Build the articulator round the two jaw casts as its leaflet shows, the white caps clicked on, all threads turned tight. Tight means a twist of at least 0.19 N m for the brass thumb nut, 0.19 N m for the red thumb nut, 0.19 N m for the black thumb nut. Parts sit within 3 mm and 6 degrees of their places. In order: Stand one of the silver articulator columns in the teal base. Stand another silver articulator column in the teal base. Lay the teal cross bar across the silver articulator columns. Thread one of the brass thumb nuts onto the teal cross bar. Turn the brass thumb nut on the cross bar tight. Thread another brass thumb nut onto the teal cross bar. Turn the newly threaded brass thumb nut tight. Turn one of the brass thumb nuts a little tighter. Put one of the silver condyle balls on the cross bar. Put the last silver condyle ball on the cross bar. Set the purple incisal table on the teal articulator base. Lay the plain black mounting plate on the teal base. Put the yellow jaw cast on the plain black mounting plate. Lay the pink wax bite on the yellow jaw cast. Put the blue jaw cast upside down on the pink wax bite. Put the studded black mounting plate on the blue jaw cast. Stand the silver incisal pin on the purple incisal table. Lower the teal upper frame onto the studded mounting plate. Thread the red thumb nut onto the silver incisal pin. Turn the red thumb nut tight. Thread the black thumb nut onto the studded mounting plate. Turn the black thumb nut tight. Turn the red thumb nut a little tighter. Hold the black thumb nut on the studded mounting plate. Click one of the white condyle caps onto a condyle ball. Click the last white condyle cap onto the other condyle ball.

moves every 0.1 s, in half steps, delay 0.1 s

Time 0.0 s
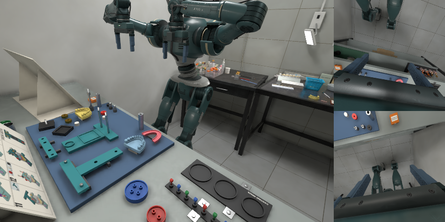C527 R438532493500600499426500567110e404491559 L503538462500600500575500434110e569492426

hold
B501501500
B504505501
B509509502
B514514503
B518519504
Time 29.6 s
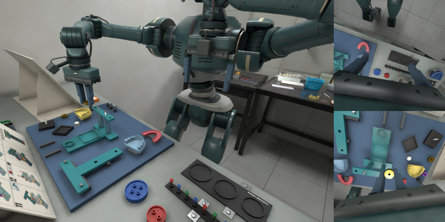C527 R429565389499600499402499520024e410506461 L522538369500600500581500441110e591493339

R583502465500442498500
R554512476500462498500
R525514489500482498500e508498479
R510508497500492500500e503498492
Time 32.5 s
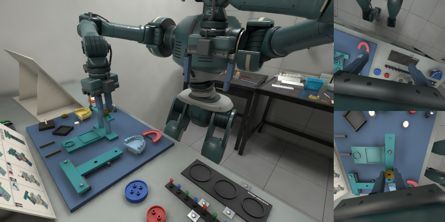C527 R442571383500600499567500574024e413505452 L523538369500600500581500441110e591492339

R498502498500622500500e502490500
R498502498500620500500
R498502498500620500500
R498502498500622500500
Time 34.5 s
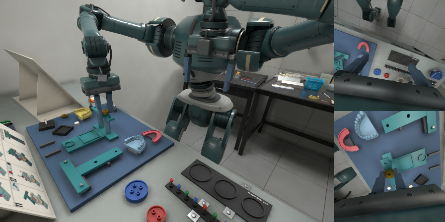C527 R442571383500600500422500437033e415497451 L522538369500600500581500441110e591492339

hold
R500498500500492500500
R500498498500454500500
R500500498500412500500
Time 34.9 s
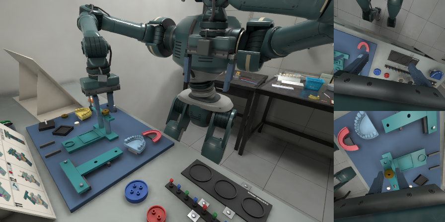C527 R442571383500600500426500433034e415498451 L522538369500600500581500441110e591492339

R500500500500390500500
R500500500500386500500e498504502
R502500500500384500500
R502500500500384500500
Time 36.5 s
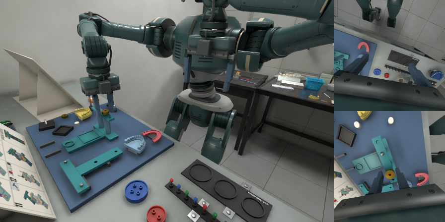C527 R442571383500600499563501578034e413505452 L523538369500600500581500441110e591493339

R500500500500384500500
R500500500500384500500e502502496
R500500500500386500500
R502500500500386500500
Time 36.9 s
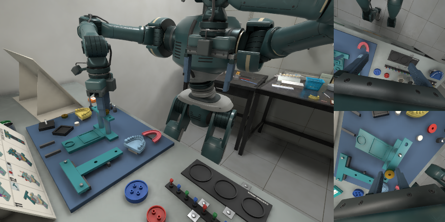C527 R442571383500600499484501599034e413506452 L522538369500600500581500441110e591493339

R500500500500384500500
R500500500500384500500
R500500500500384500500e500498500
R500500500500384502500
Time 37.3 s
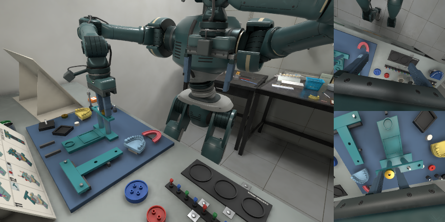C527 R442571383500600499416501554034e412507452 L522538369500600500581500441110e591492339

R500500500500384502500
R500500500500392500500
R500500500500432500500
R500500500500474500500
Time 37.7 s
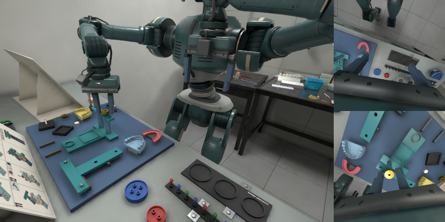C527 R442571383500600499402500479034e412508452 L522538369500600500581500441110e591492339

hold
hold
R500500500500502500466
hold
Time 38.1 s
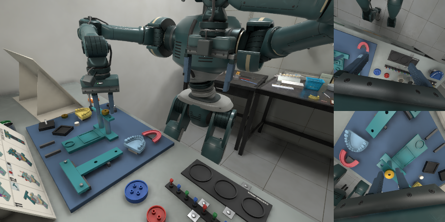C527 R442571383500600499403500474034e412508452 L522538369500600500581500441110e591492339

hold
hold
R500500500500508500500
R500500500500546500500
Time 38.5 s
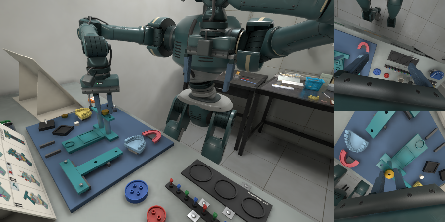C527 R442571383500600499403500475025e412508452 L522538369500600500581500441110e591492339

R500500500500588500500
R500500500500610500500e502492498
R500500500500614500500
R500500500500616500500
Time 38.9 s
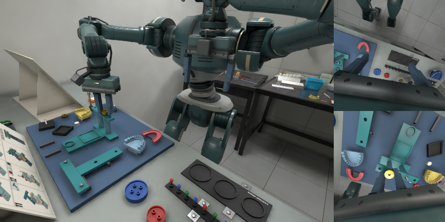C527 R442571383500600499407500537025e412507452 L522538369500600500581500441110e591492339

R500500500500616500500
R500500500500616500500e502492498
R500500498500616500500
R500500498500616500500
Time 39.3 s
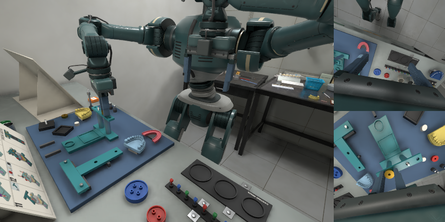C527 R442571383500600499465500594025e413506452 L522538369500600500581500441110e591492339

R500500498500616500500e502488500
R500500498500616500500
R500500498500616500500
R500500498500616500500
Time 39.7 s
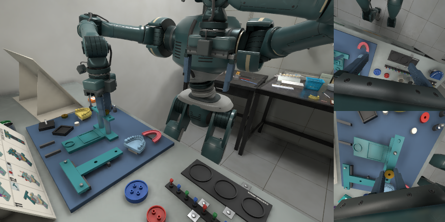C527 R442571383500600500546500589025e413505452 L523538369500600500581500441110e591493339

R500500498500616500500
R500500498500616500500
R500500498498616500500e502488500
R500500498498616500500
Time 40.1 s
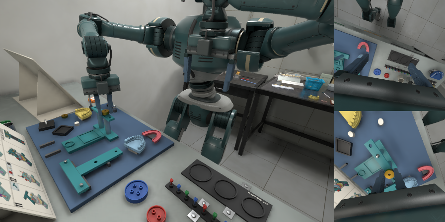C527 R442571383500600500597500525025e413504452 L522538369500600500581500441110e591492339

R500500498500616500500
R500500498500614500500
R500500498500614500500e504486498
R500500498500616500500
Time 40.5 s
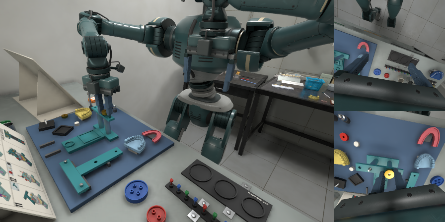C527 R442571383500600500584500445025e414502451 L522538369500600500581500441110e591492339

R500500498500618500500
R500500498500616500500
R500500498500614502500
R498500498500616502500
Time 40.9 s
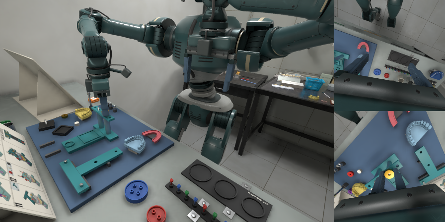C527 R442571383500600500514499401025e414500451 L522538369500600500581500441110e591492339

R498500498500616500500e504488498
R500500498500616500500
R500500498500608500500
R500500498500568500500
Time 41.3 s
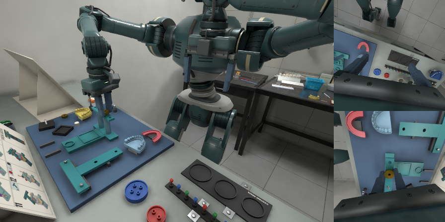C527 R442571383500600500436500423025e415498451 L522538369500600500581500441110e591492339

R500500498500528500500
hold
hold
R498500498500498500510 L500500500500500500460
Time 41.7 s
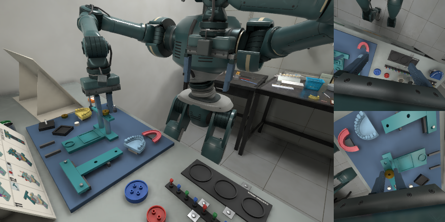C527 R442571383500600500421500438025e415498451 L522538369500600500581500441110e591492339

R500500498500498500509 L500500500500500500460
R500500500 L500500500500500500460
L500500500500500500460
L500500500500500500460
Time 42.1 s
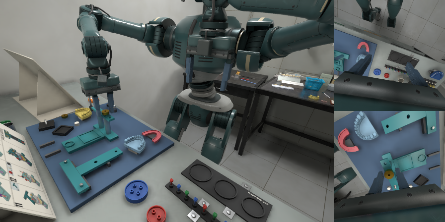C527 R442571383500600500422500438034e415498451 L522538369500600500581500441086e591492339

L500500500500500500460
L500500500500500500467
hold
hold
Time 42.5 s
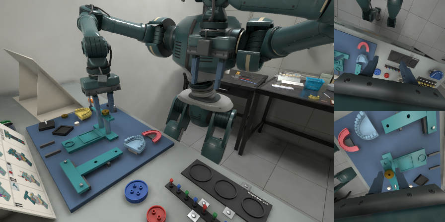C527 R442571383500600500422500437034e415498451 L522538369500600500581500441050e591492339

hold
R500500500500492500500 L498502500500498502500
R500500500500454500500 L484506500507490505500
R500500500500412500500 L464514500515480512500
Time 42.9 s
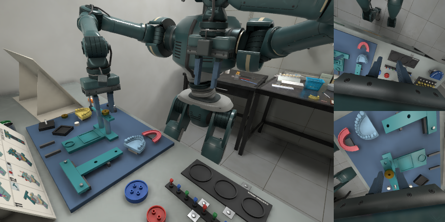C527 R442571383500600500426500433034e415498451 L522539369499600500582501442040e591493339

R500500500500390500500e498508500 L432532503529460523500
R500500500500386500500 L406548504542444530500
R500500500500384500500 L390560504556434530500
R500500500500384500500 L382564503564434529500
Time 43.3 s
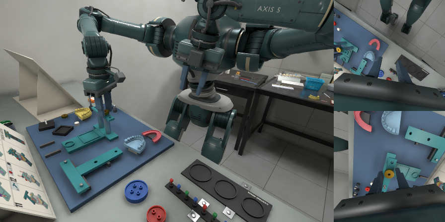C527 R442571383500600500495500400034e414500451 L506546370479596521593526473040e589503336

R500500500500384500500e498504502 L380564503571436524500
R500500500500384500500 L380562503577440520500
R500500500500384500500 L382564503580444515500e462598498
R500502500500386500500 L383562501584450511500e453608507
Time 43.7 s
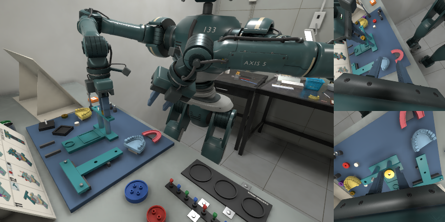C527 R442571383500600499571500430034e414502451 L481559371450571550586538533040e582521335

R500500500500386500500 L389558500583460507500e442618519
R500500500500386500500 L399554499579468503500e437620531
R500500500500384500500 L426540500561478503500
R500500500500384500500 L452524499540488502500
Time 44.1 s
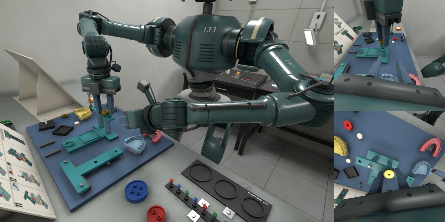C527 R442571383500600499600500505034e413503452 L459571371433535565571509569040e570544340

R500500500500384500500 L478510500520494502500
R500500500500384500500 L492504501
R500500500500384500500e500502500
R500500500500384500500
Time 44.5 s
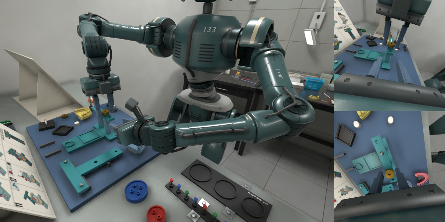C527 R442571383500600499563501578034e413505452 L455573371430526566569500573040e568548342

R500500500500384500500
R500500500500384500500
R500500500500384500500
R500500500500384500500e500500500
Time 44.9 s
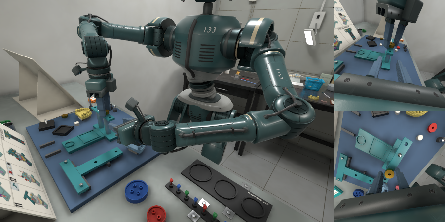C527 R442571383500600499484501599034e412507452 L455573371430526566569500573040e568548342

R500500500500386500500
R500500500500384500500
R500502500500384500500
R500500500500384502500
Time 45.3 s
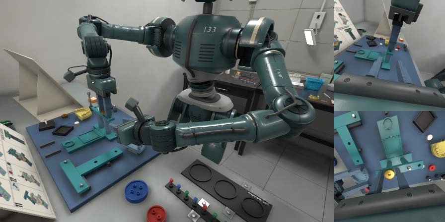C527 R442571383500600499416501554034e412508452 L455573371430526566569500573040e568548342

R500500500500384502500
R500500500500392500500e502496498
R500500500500432500500
R500498500500474500500
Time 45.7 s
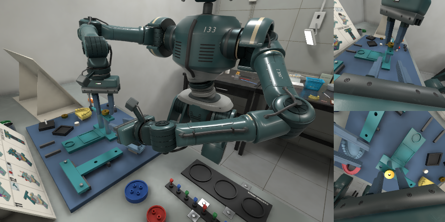C527 R442571383500600499402500479034e412508452 L455573371430526566569500573040e568548342

hold
R500500500
R500502500500500500466
hold
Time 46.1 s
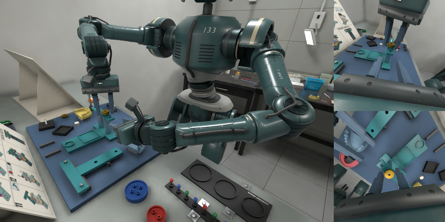C527 R442571383500600499403500474033e412508452 L455573371430526566569500573040e568548342

R500500500
hold
R500500500500508500500
R500500500500548500500
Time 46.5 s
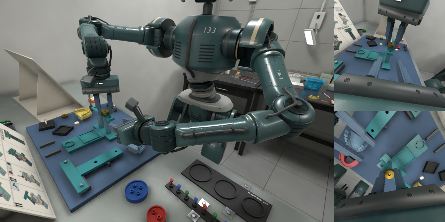C527 R442571383500600499403500476025e412508452 L455573371430526566569500573040e568548342

R500500500500590500500
R500500500500610500500
R500500500500614500500
R500500500500616500500
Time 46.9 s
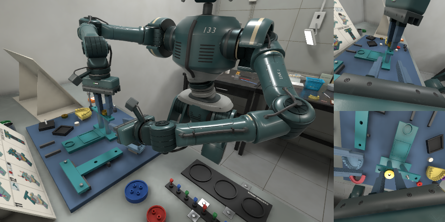C527 R442571383500600499411500546025e412508452 L455573371430526566569500573040e568548342

R500500500500614500500e502490498
R500500500500614500500
R500500500500616500500
R500500500500616500500
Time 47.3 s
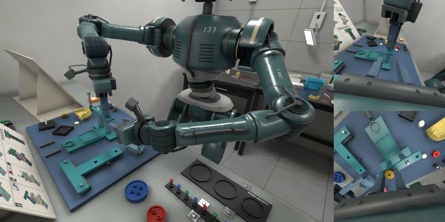C527 R442571383500600499475501597025e413506452 L455573371430526566569500573040e568548342

R502500500500616500500e502492498
R502500500500616500500
R502500498500616500500
R500500498500614500500
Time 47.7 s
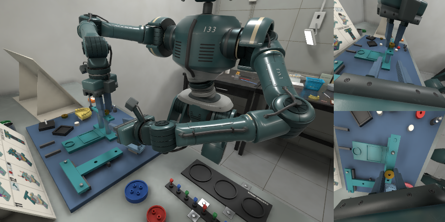C527 R442571383500600500555501583025e413505452 L455573371430526566569500573040e568548342

R500500498500616500500e502490500
R500500498500616500500
R500500498498616500500
R500500498498616500500
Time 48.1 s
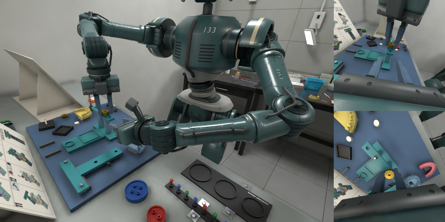C527 R442571383500600500599500515025e413504452 L455573371430526566569500573040e568548342

R500500498498616500500e502488500
R500500498500616500500
R500500498500616500500
R500500498500616500500
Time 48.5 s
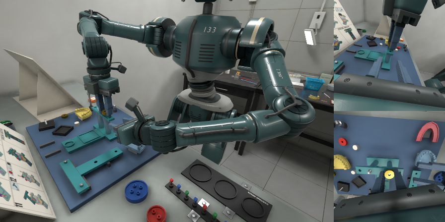C527 R442571383500600500577500436025e413502451 L455573371430526566569500573040e568548342

R500500498500616500500 L498500502
R500500498500616500500e504486498 L487502511
R500500498500616500500 L474504523
R498500498500616500500 L463508532500502500500
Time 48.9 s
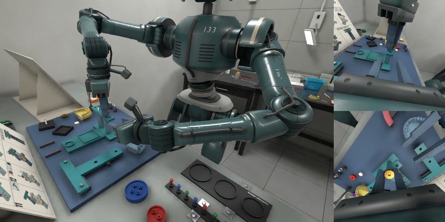C527 R442571383500600499504499400025e414500451 L453574373430526566569500573040e565548342

R498500498500614500500 L462512534
R498500498500616500500 L469512528
R498500500500610500500e506482497 L482508518
R498500500500570500500 L493504509
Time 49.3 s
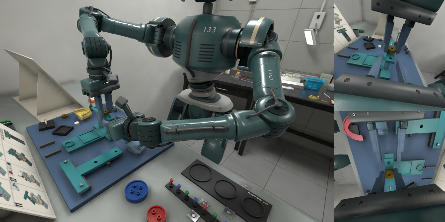C527 R442571383500600499430500429025e415498451 L446576379430526567569500572040e559550345

R500500500500526500500
hold
hold
R500500500500500500510 L500500498500500500460
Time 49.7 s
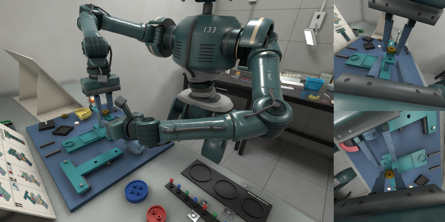C527 R442571383500600499422500438025e415497451 L446576379430526567569500572040e559550345

R500500500500500500509
hold
hold
hold
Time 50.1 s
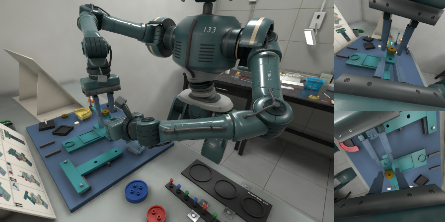C527 R442571383500600499422500438034e415497451 L446576379430526567569500572022e559550345

hold
R500500500500492500500
R500500500500452500500
R498500500500410500500
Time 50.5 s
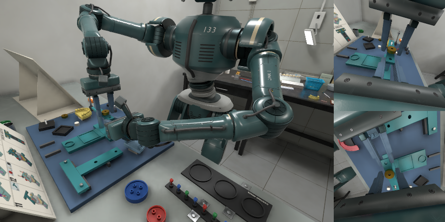C527 R442571383500600499431500428034e415498451 L446576379430526567569500572022e559550345

R498500500500390502500
R500500500500386502500
R502500500500384500500
R500500500500384500500
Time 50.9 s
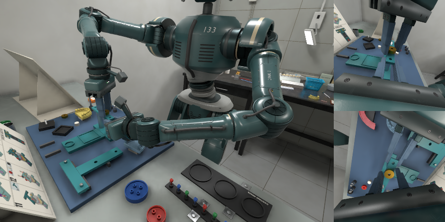C527 R442571383500600499505499400034e414500451 L446576379430526567569500572022e559550345

R500500500500384500500
R500500500500384500500e498504502
R500500500500386500500
R500500500500386500500
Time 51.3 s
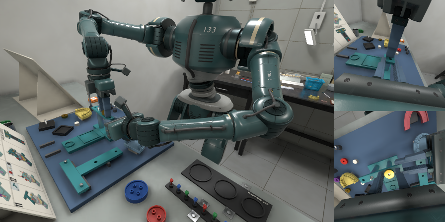C527 R442571383500600499578500437034e413502451 L446576379430526567569500572022e559550345

R500500500500384500500
R500500500500384500500
R500500500500386500500e500500500
R500500500500384500500
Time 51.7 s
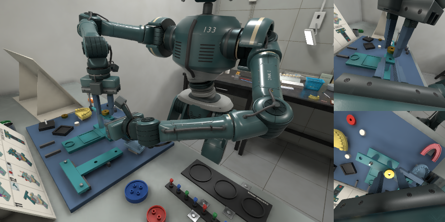C527 R442571383500600499599500516034e413504452 L446576379430526567569500572022e559550345

R500500500500384500500
R500500500500386500500
R500500500500384500500
R500500500500384500500
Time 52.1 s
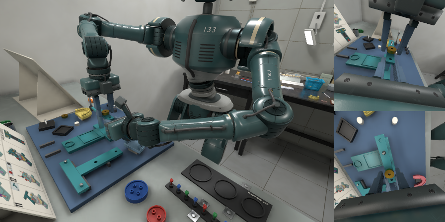C527 R442571383500600499554501584034e413505452 L446576379430526567569500572022e559550345

R500500500500386500500
R500500500500386500500e500500500
R500500500500386500500
R502500500500384500500
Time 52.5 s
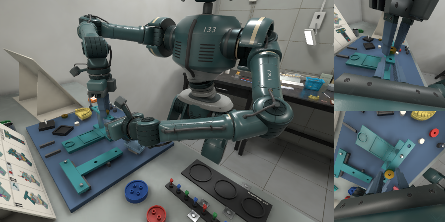C527 R442571383500600499475501597034e413506452 L446576379430526567569500572022e559550345

R500502500500384500500
R500500500500384500500
R500500500500384500500e500500500
R500500500500386500500
